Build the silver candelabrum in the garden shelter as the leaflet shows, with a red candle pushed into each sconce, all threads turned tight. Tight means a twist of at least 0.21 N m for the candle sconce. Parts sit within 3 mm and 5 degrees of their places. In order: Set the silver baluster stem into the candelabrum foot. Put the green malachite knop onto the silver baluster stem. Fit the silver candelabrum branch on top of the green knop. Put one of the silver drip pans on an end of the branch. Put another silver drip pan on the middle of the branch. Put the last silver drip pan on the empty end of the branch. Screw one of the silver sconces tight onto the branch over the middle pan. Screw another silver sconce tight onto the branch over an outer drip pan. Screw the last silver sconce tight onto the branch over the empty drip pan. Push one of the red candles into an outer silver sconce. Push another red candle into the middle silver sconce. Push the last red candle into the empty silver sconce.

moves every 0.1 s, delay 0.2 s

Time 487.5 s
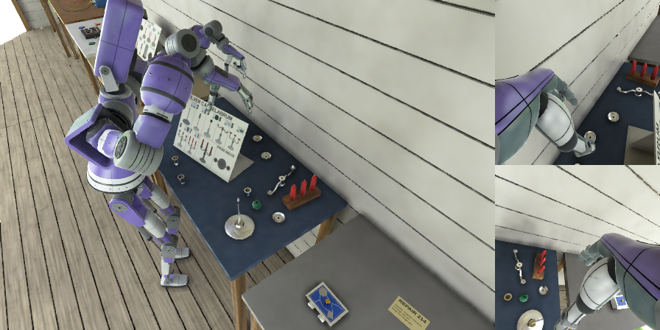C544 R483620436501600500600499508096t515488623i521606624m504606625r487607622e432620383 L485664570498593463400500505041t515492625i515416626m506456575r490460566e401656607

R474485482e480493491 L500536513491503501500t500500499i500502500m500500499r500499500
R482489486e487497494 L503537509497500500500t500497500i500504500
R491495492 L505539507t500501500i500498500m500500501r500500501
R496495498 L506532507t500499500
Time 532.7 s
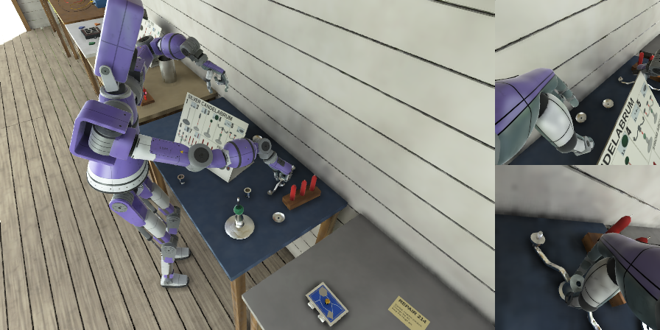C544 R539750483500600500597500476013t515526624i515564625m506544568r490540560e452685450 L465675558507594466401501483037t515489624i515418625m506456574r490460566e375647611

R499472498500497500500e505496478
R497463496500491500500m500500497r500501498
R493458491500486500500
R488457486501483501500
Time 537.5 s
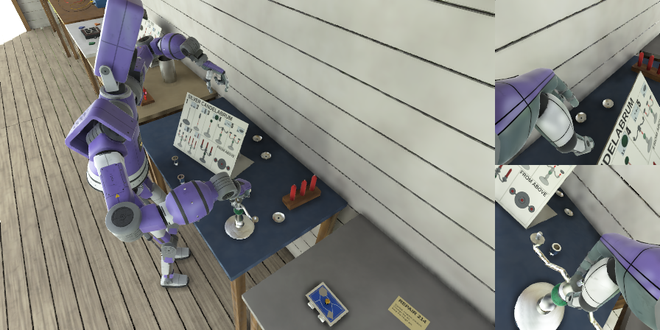C544 R490716423501600500549499587014t515526624i515564625m506545563r490543555e414671368 L464675558507594466401501483037t515489624i515418625m506456574r490460566e375647611

hold
Rt502517496i502488497
Rt501512498i502492498m500499503
Rt501497502i500510502m499496520r500499502
R500500501t500480502i504529502m498515550r500499505
Rt499467499i505532500m499548556r500498508
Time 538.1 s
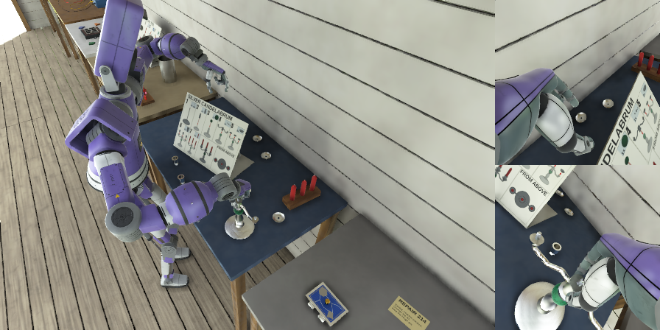C544 R490716423501600500549499587013t515526624i516565626m506544565r490543555e414671368 L464675558507594467401501483037t515489624i515418625m506456574r490460566e375647611

Rt500470498i507527497m499564538r500500507
Ri505516496m501552515r500499505
Rt501491498m502528501r500499503
Ri501503499
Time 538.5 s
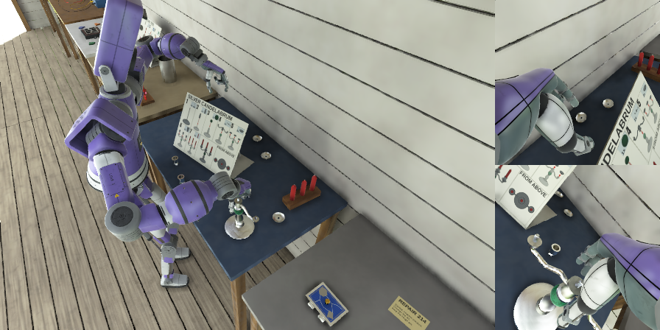C544 R489716423501600500549499587088t514493625i522601626m505592626r490542564e414671368 L464675558507594466401501483037t515489624i515418625m506456574r490460566e375647611

Rm501501500
R500498500t500503501i500493501m500496500
R500489500t500509501i500488501m500491500
R500479500t500511501i500486501m500488500e501490498
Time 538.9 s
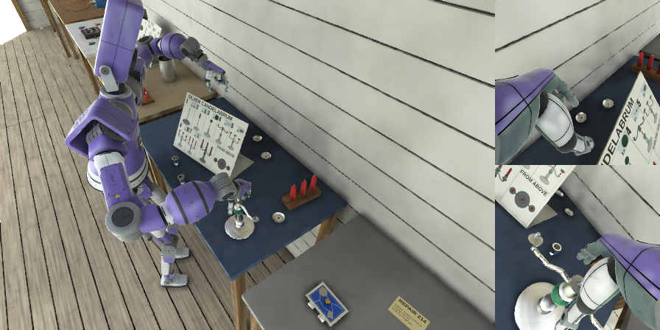C544 R490716423501600500549499587096t515488623i524606624m507606625r490540566e414671368 L464675558507594466401501483037t515489624i515418625m506456574r490460566e375647611

R501469500500502500500t500512500i500489500m500488500
R502462500500505500500t500510500i500495500m500489500
R504464501500511500500t500505500i500497500m500495500
R506466501500516500500t500504500i500498500
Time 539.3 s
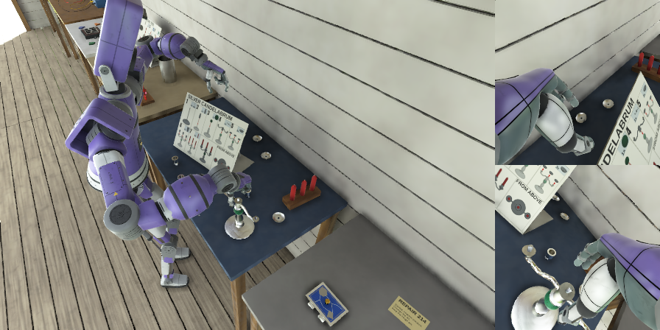C544 R490706423501600500551499586074t515502624i523589625m507592625r490540566e414668368 L464675558507594467401501483037t515489624i515418625m506456574r490460566e375647611

R508468502500518500500t500507500i500495500m500498500r500500499
R510469502500518500500t500503500i500499500r500499500
R513470503500519500500t500499500i500501500m500499500
R515470503500519500500r500500501
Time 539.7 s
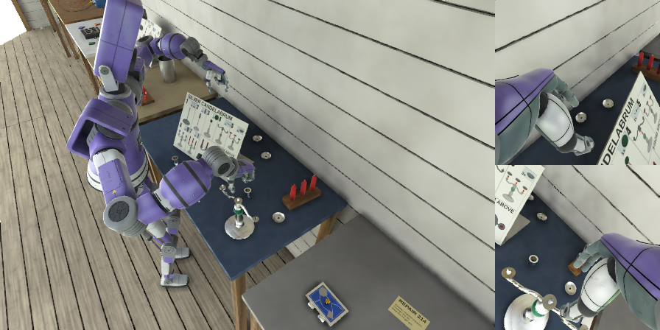C544 R493691424501600500570499572062t515509624i523585625m507588625r490540565e416664368 L464675558507594467401501483037t515489624i515418625m506456574r490460566e375647611

R517473504500519500500
R520475505500519500500
R525480506500519500500
R528487506500518500500
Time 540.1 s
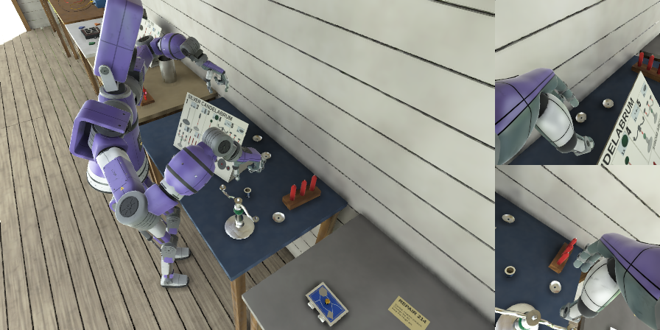C544 R500679425501600500587499549065t515507624i523587625m507587625r490540566e424662371 L464675558507594467401501483037t515489624i515418625m506456574r490460566e375647611

R529499507500519500500
R528510507500519500500
R525518506500518500500
R522524504499518499500
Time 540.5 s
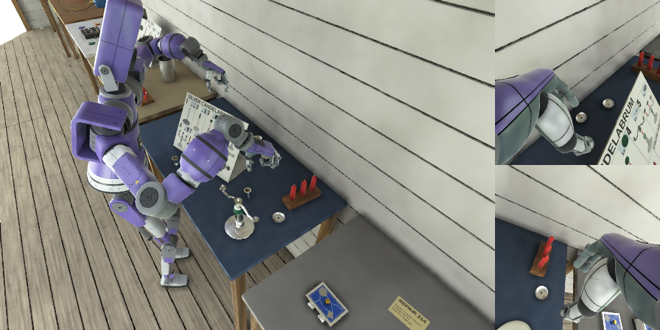C544 R512675428500600500598500522065t515507624i523587625m507587625r490540566e435661380 L465675558507594467401501483037t515489624i515418625m506456574r490460566e375647611

R518529504499519499500
R515530504500519500500
R513532503500519500500e508510512
R512532502500518500500
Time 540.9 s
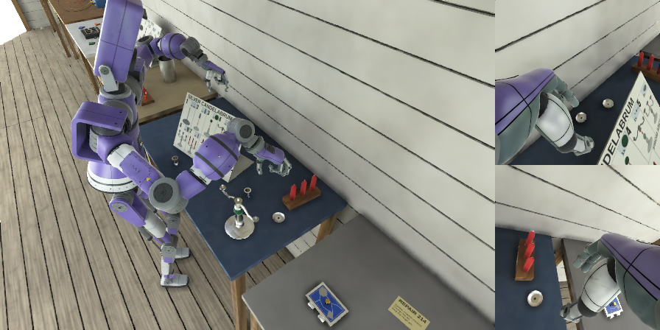C544 R521685430500600500600500494065t515507624i523587625m507587625r490540566e441665387 L464675558507594467401501483037t515489624i515418625m506456574r490460566e375647611

R510532502500518499500
R509532503500519499500
R508533502499519500500
R507532502499518500500
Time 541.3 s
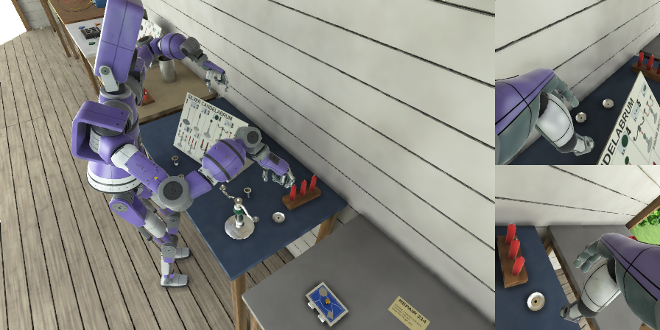C544 R526699431500600500594500466065t515507624i523587625m507587625r490540566e445670393 L464675558507594467401501483037t515489624i515418625m506456574r490460566e375647611

R506533502500518500500
R505533501500519500500
R504532501500519500500
R504533501500519500500
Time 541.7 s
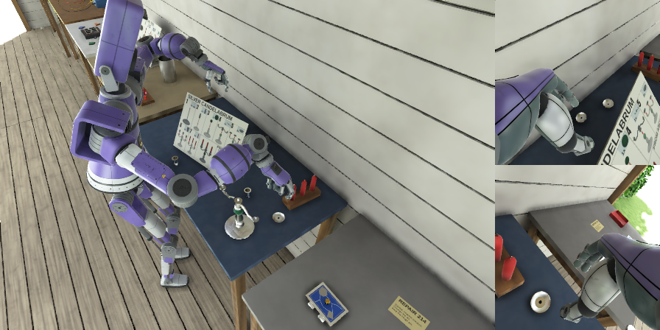C544 R529713432500600500581500442065t515507624i523587625m507587625r490540566e447676401 L464675558507594467401501483037t515489624i515418625m506456574r490460566e375647611

R503533501500519500500
R503533501499518499500e506507524
R502531501499518499500
R502531501500517500500
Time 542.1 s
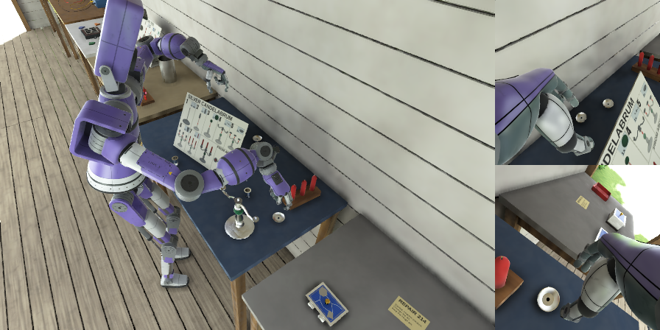C544 R530728432499600500561501421065t515507624i523587625m507587625r490540566e450682411 L465675558507594467401501483037t515489624i515418625m506456574r490460566e375647611

R501529500500511500500
R500525500
R500515500500501499500
R500505500
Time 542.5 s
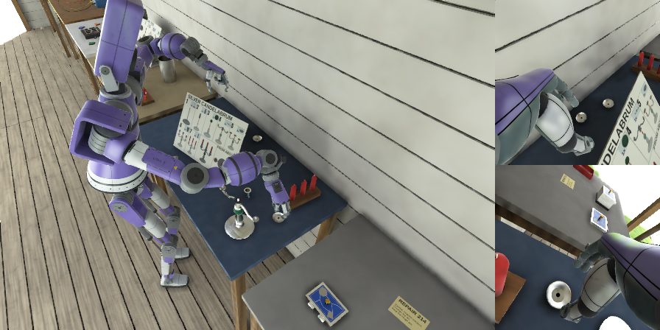C544 R531741432500600500544500410065t515507624i523587625m507587625r490540566e452684422 L465675558507594467401501483037t515489624i515418625m506456574r490460566e375647611

hold
hold
R500507500
R501515500
R501520500
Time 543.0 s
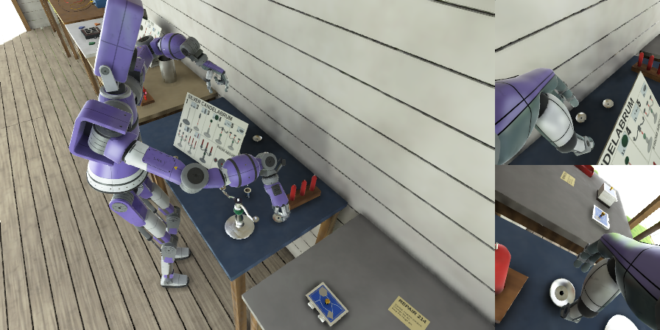C544 R531743432500600500543500410065t515507624i523587625m507587625r490540566e451685424 L464675558507594466401501483037t515489624i515418625m506456574r490460566e375647611

R500520500
R500518500
R500513500
R500507500
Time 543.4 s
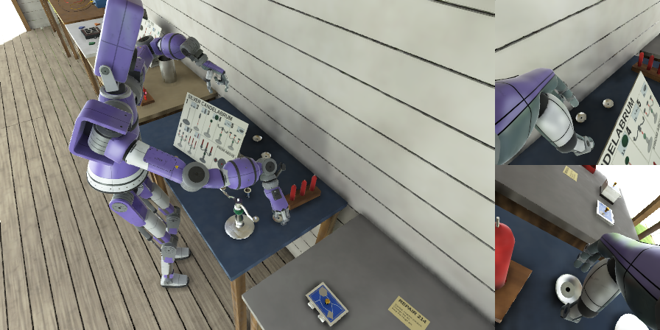C544 R531751432500600500543500410065t515507624i523587625m507587625r490540566e451687427 L465675558507594467401501483037t515489624i515418625m506456574r490460566e375647611

hold
hold
hold
Rt500505500i500495500m500495500
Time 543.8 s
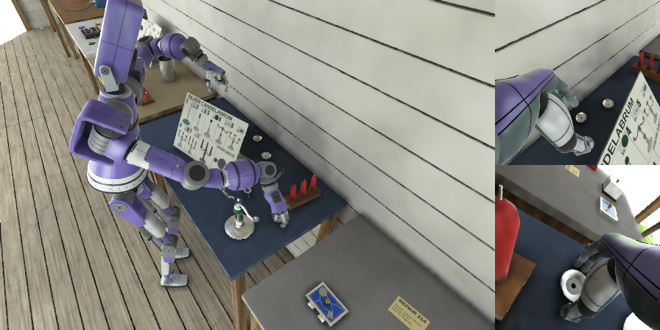C544 R531755432500600500543500410065t515507624i523587625m507587625r490540566e451688429 L464675558507594466401501483037t515489624i515418625m506456574r490460566e375647611

hold
Rt500505500i500495500m500495500
Rt500504500i500495500m500495500
Rt500504500i500495500m500495500
Rt500504500
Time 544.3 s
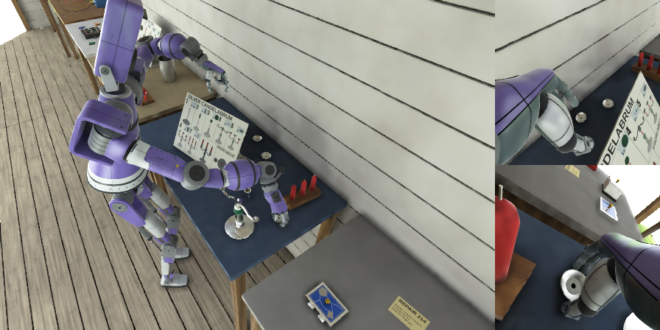C544 R531755432500600500543500410055t515512624i523581625m506582625r490540566e451688429 L464675558507594466401501483037t515489624i515418625m506456574r490460566e375647611

Ri500499500m500499500r500500499
Ri500499500r500500498
Rt500503500i500498500m500499500r500500497
Rm500498500
hold
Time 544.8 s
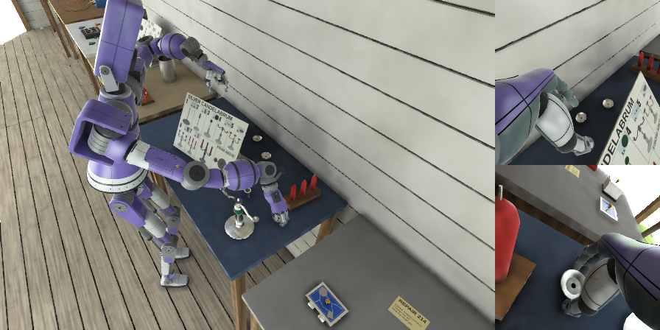C544 R531755432500600500543500410048t515515625i523578625m506578625r490540565e451688429 L464675558507594466401501483037t515489624i515418625m506456574r490460566e375647611

Ri500498500r500501499
hold
R500494500
R500484500
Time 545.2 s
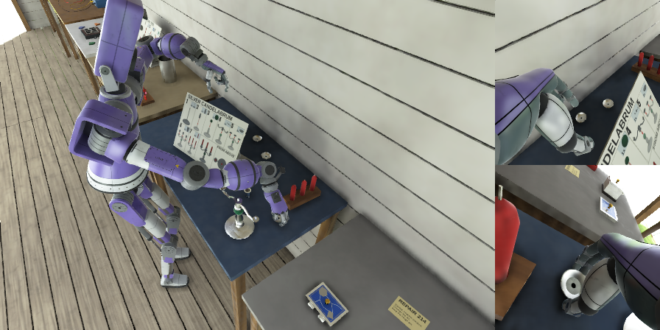C544 R531755432500600500543500410047t515515625i524577626m506577625r490541563e451688429 L464675558507594466401501483037t515489624i515418625m506456574r490460566e375647611

R498473497500499501500
R494463493500497501500t500502500i500499500r500499501e498492470
R489457488500495501500e495491461
R484455482500494501500t500501500e491491458
